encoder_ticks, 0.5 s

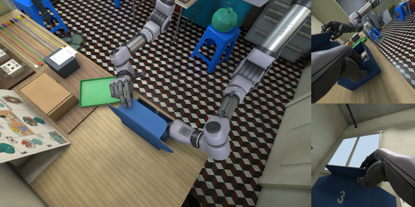R joints 10 7 83 129 -45 -99, 590 -82 1011, 65 74 -19, 29 0 96, 24, tips 15 27 125, 22 66 126, 5 66 125, -11 40 66, -27 38 59. L joints 25 -2 73 53 -93 -86, 524 91 851, 5 -29 -96, 2 96 -29, 3, tips 15 -38 123, 21 -56 126, 5 -57 125, -12 -42 56, -28 -40 50. Torso joints 520. Base. Camera 748 111 1506, -39 -21 -89, -58 81 6
2165,2123,2989,3518,1532,926,24,15,27,125,22,66,126,5,66,125,-11,40,66,-27,38,59,2336,2030,2875,2646,991,1070,3,15,-38,123,21,-56,126,5,-57,125,-12,-42,56,-28,-40,50,520,0,0,2048

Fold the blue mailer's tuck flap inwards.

2067,2227,3161,3575,1597,990,43,15,16,125,23,77,126,5,77,125,-11,40,66,-27,38,59,2336,2031,2862,2646,997,1063,4,15,-38,123,21,-56,126,5,-57,125,-12,-42,57,-27,-40,51,520,0,0,2048
